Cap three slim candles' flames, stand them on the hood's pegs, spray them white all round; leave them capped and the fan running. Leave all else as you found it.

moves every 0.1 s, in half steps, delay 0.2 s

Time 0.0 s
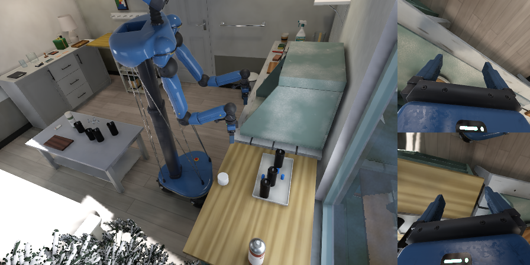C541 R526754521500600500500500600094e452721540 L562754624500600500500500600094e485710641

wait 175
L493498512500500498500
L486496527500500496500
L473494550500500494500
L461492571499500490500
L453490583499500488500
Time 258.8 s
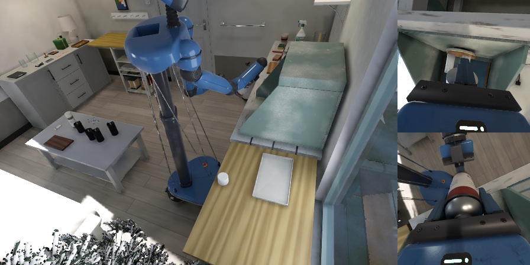C541 R567727638462587532563499578069e529689568 L558756643566551445563502577000e457721626

hold
hold
hold
hold
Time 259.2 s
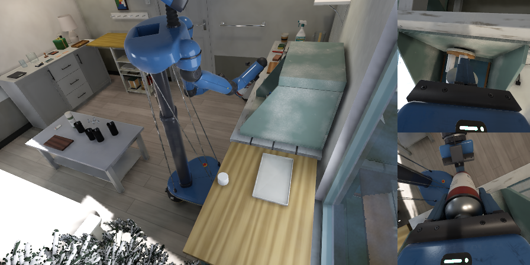C541 R567727638462587532563499578069e529689568 L558756643566551445563502577000e456721626

hold
hold
hold
hold
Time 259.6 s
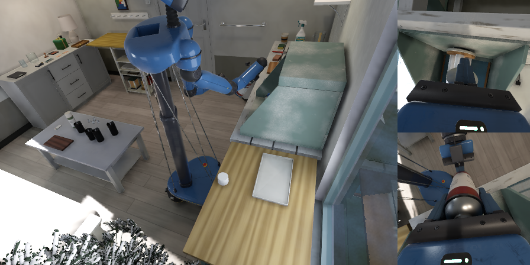C541 R567727638462587532563499578069e529689568 L558756643566551445563502577000e456721626

hold
hold
hold
hold
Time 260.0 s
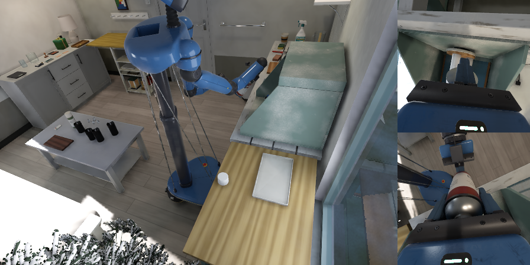C541 R567727638462587532563499578069e529689568 L558756643566551445563502577000e456721626

hold
hold
hold
hold
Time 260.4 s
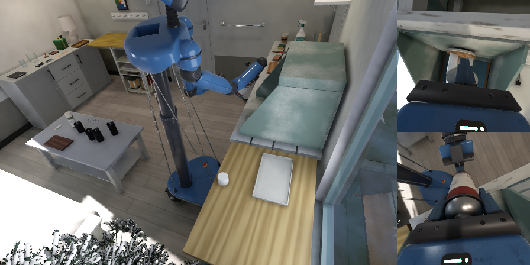C541 R567727638462587532563499578069e529689568 L558756643566551445563502577000e456721626

hold
hold
hold
hold
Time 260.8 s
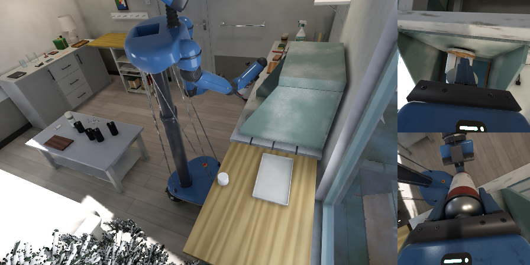C541 R567727638462587532563499578069e529689568 L558756643566551445563502577000e456721626

hold
hold
hold
hold
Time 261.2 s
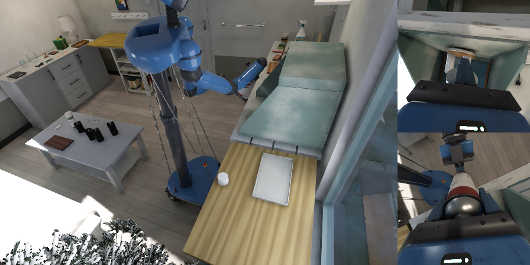C541 R567727638462587532563499578069e529689568 L558756643566551445563502577000e456721626

hold
hold
R484528503 L510474497
R488520501 L510480499
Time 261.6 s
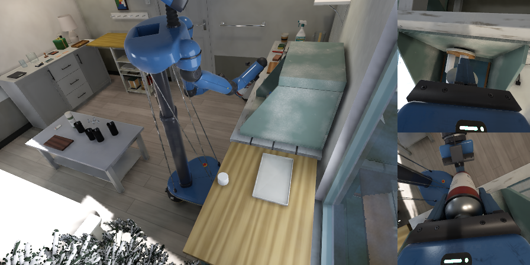C541 R567727638462587532563499578069e529689568 L558756643566551445563502577000e456721626

R490514499 L508484500
R492510500500500498500 L506490500497502490500
R494516498495502490500 L516500495493502482500
R496524498489504479508 L529508488488502473500
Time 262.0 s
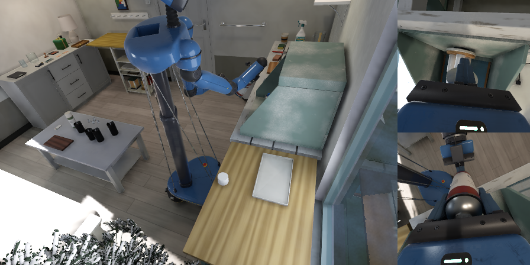C541 R567726637462587532563498578068e528689568 L558756643567549444564501577000e457721626

R496526496486504473500 L535510484484504469500
R500524494484502471500 L537508480484504467500
R505522490484502471500 L541504478486502467500
R509522486486502473500 L546502475486500469500
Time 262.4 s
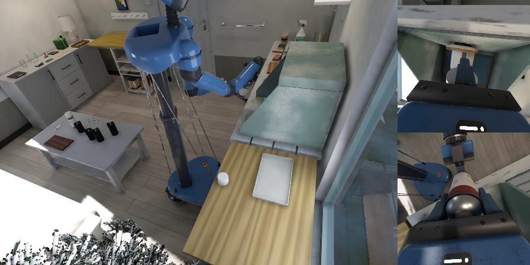C541 R567728636478594526564494577068e523693569 L564760640572532439565497575000e461722629

R513520483486502473500 L548500471486500469500
R513518481485502475510 L546498473486500471500
R507512486491500485503 L527496484491500481500
R500506492 L508494494
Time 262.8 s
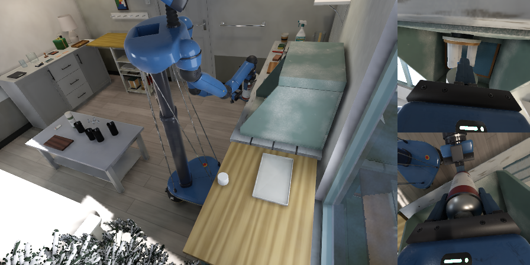C541 R570730634499599515563488577068e518696569 L574762634576509436565490576000e470721635

R498498494498500500500
R496490494
R496492496
R500494498
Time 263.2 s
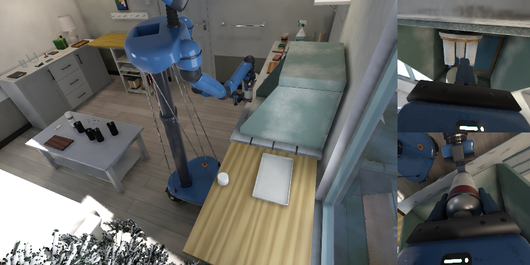C541 R571730632504599513563488577067e517697569 L577762633577503436564488576000e471721635

R500496500500500500490 L498502500
R500498500500500500460
R498498500500500500490
R498498498500500500490
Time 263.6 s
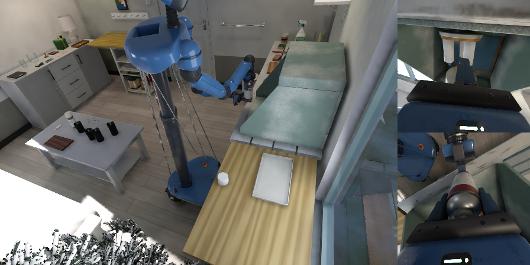C541 R571729632504599513563488577067e517697569 L576762633577503436564488576000e471721635

R498498498500500500490
hold
hold
hold
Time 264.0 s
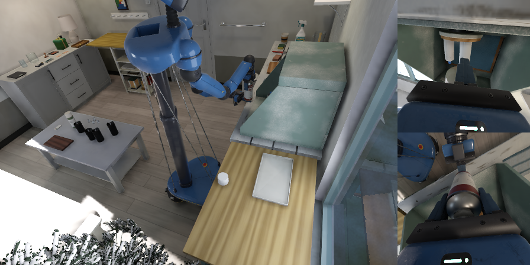C541 R571729632504599513563488577067e517697569 L576762633577503436564488576000e471721635

hold
hold
hold
hold
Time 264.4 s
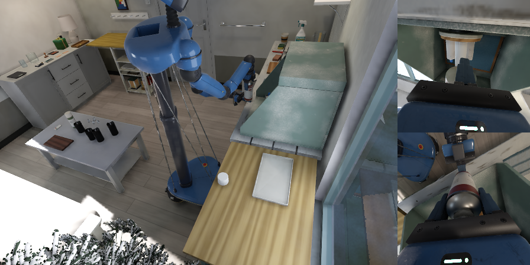C541 R571729632504599513563488577067e517697569 L576762633577503436564488576000e471721635

hold
hold
hold
hold
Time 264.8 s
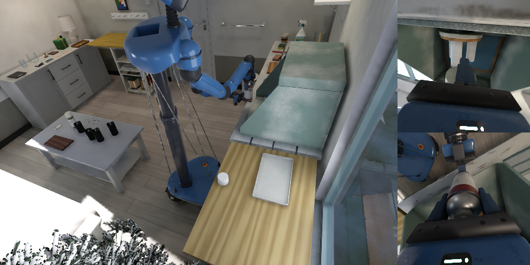C541 R571729632504599513563488577067e517697569 L576762633577503436564488576000e471721635

hold
hold
hold
hold
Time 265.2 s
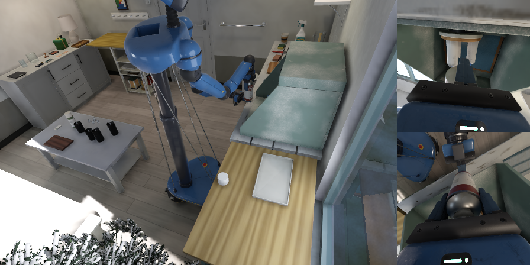C541 R571729632504599513563488577067e517697569 L576762633577503436564488576000e471721635

hold
hold
hold
hold
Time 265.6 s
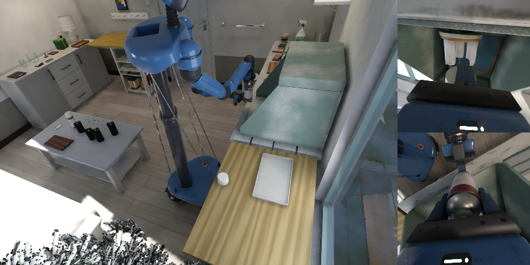C541 R571729632504599513563488577067e517697569 L576762633577503436564488576000e471721635

hold
hold
hold
hold
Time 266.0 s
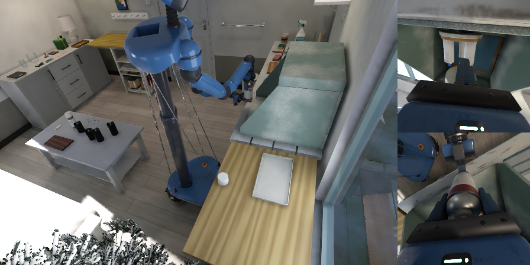C541 R571729632504599513563488577067e517697569 L576762633577503436564488576000e471721635

hold
hold
hold
hold
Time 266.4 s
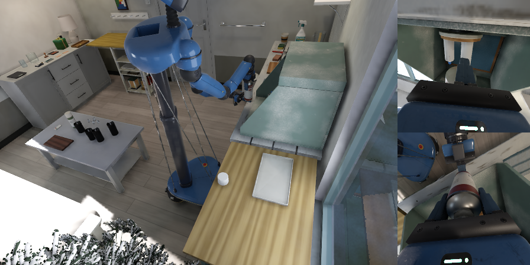C541 R571729632504599513563488577067e517697569 L576762633577503436564488576000e471721635

hold
hold
hold
hold
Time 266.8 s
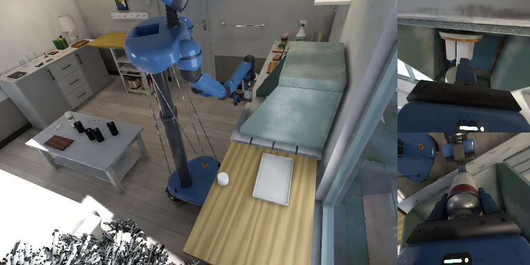C541 R571729632504599513563488577067e517697569 L576762633577503436564488576000e471721635

hold
hold
hold
hold
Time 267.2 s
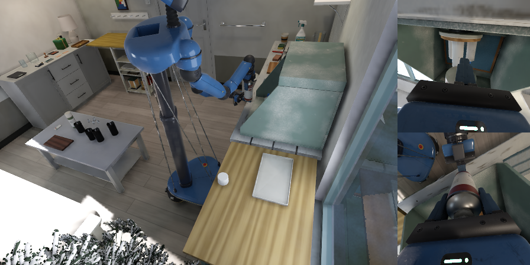C541 R571729632504599513563488577067e517697569 L576762633577503436564488576000e471721635

hold
hold
hold
hold
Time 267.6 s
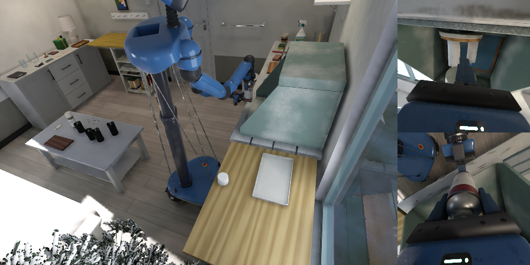C541 R571729632504599513563488577067e517697569 L576762633577503436564488576000e471721635

hold
hold
hold
hold
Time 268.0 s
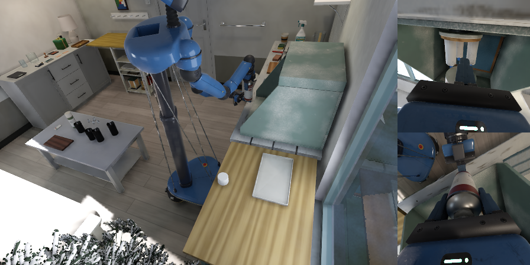C541 R571729632504599513563488577067e517697569 L576762633577503436564488576000e471721635

hold
hold
hold
hold
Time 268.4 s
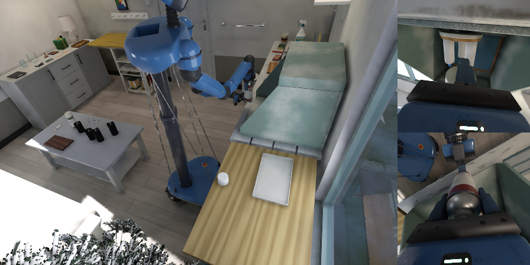C541 R571729632504599513563488577067e517697569 L576762633577503436564488576000e471721635

hold
hold
hold
hold
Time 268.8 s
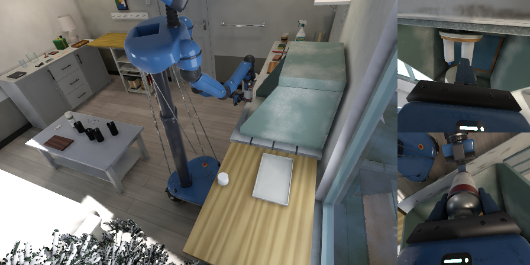C541 R571729632504599513563488577067e517697569 L576762633577503436564488576000e471721635

hold
hold
hold
hold
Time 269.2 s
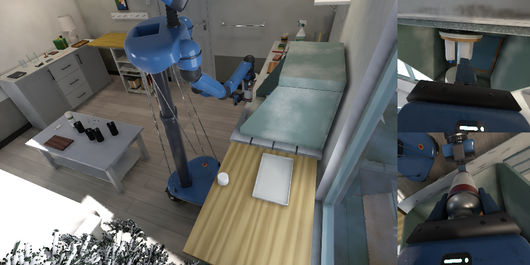C541 R571729632504599513563488577067e517697569 L576762633577503436564488576000e471721635

hold
hold
hold
hold
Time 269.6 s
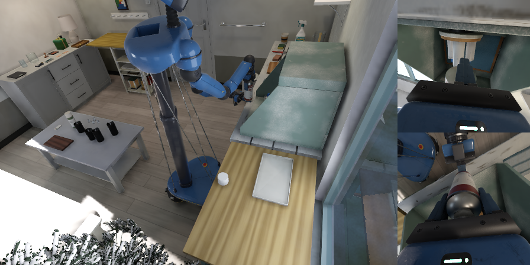C541 R571729632504599513563488577067e517697569 L576762633577503436564488576000e471721635

hold
hold
hold
hold
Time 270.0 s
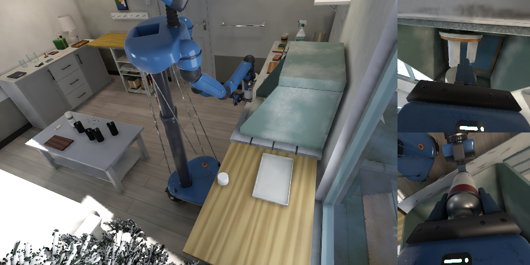C541 R571729632504599513563488577067e517697569 L576762633577503436564488576000e471721635

hold
hold
hold
hold
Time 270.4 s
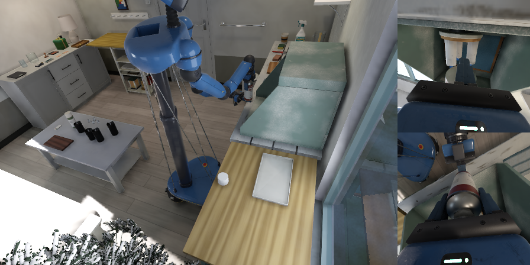C541 R571729632504599513563488577067e517697569 L576762633577503436564488576000e471721635

hold
hold
hold
hold
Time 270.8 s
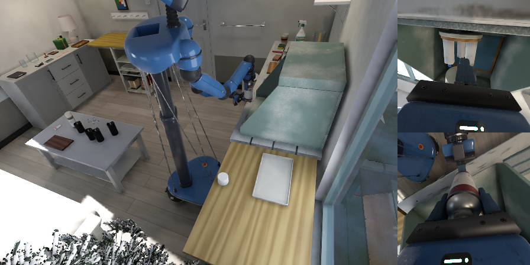C541 R571729632504599513563488577067e517697569 L576762633577503436564488576000e471721635

hold
hold
hold
hold
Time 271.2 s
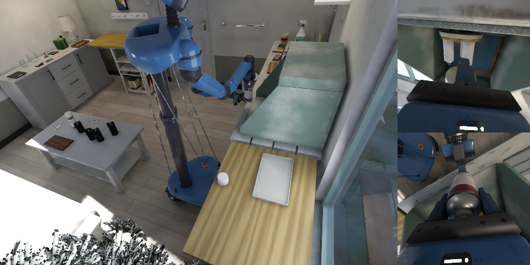C541 R571729632504599513563488577067e517697569 L576762633577503436564488576000e471721635

hold
hold
hold
hold
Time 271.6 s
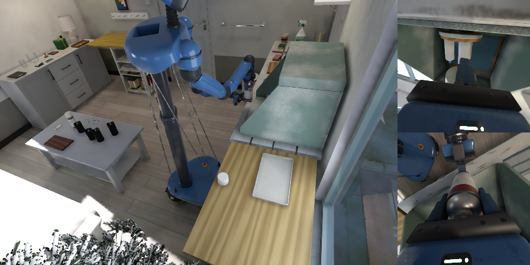C541 R571729632504599513563488577067e517697569 L576762633577503436564488576000e471721635

hold
hold
hold
hold
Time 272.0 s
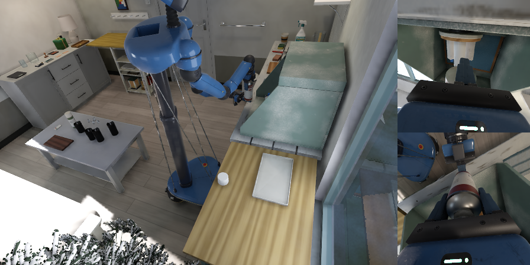C541 R571729632504599513563488577067e517697569 L576762633577503436564488576000e471721635

hold
hold
hold
hold
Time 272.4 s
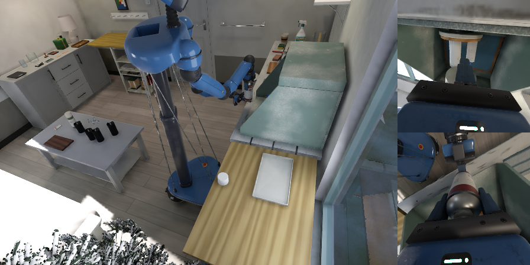C541 R571729632504599513563488577067e517697569 L576762633577503436564488576000e471721635

hold
hold
hold
hold
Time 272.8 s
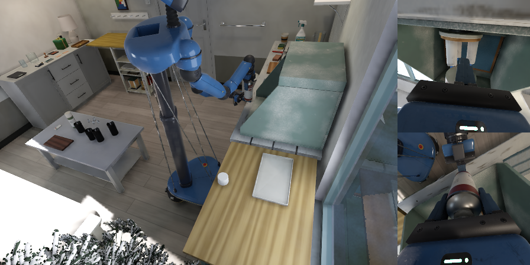C541 R571729632504599513563488577067e517697569 L576762633577503436564488576000e471721635

hold
hold
hold
hold
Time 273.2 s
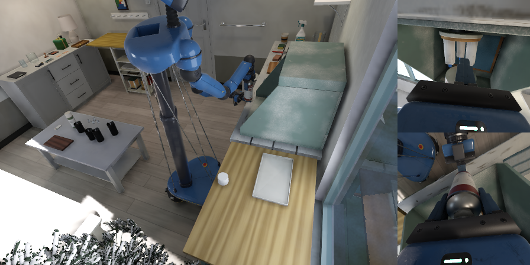C541 R571729632504599513563488577067e517697569 L576762633577503436564488576000e471721635

hold
hold
hold
hold
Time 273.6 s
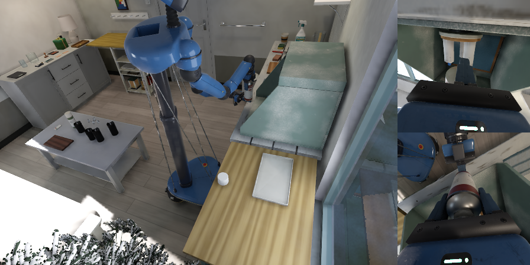C541 R571729632504599513563488577067e517697569 L576762633577503436564488576000e471721635

hold
hold
hold
hold
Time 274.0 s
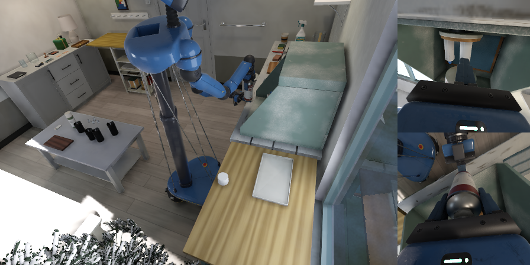C541 R571729632504599513563488577067e517697569 L576762633577503436564488576000e471721635

hold
hold
hold
hold
